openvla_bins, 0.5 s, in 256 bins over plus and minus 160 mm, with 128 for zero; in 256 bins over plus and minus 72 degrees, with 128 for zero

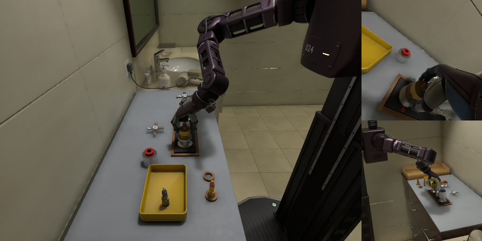R 17 35 702, 4 85 53, -98 -7 19, 46, tips 13 10 104, 20 69 105, 5 69 105, -9 34 55, -18 33 49. Base. Camera 1321, -3 -84 -54

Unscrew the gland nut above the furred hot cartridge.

126 126 129 132 210 181 144 128 128 128 128 128 128 128 128 128 128 128 128 128 128 128 128 128 128
